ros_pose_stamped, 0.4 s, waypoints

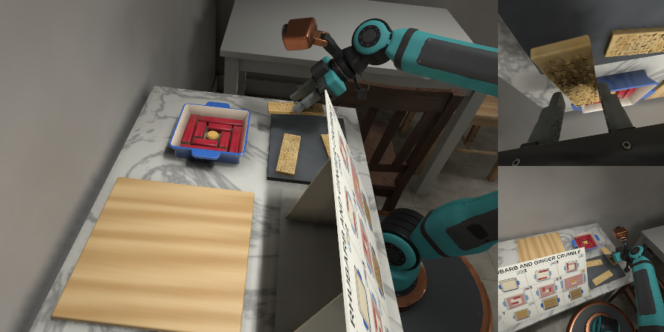R 423 -112 87, 65 13 -75, -18 98 1, 42. Base. Camera 466 681 606, 5 -72 -69, -99 -15 7
pose: {position: {x: 0.4227, y: -0.1118, z: 0.0867}, orientation: {x: -0.084, y: 0.931, z: 0.038, w: 0.354}}
gripper: {position: 0.0415}
base: {forward: 0.0000, left: 0.0000, turn_left: 0.000}

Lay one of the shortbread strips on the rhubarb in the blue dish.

pose: {position: {x: 0.4762, y: -0.0814, z: 0.0970}, orientation: {x: -0.301, y: 0.883, z: 0.157, w: 0.325}}
gripper: {position: 0.0357}
base: {forward: 0.0001, left: 0.0000, turn_left: 0.000}
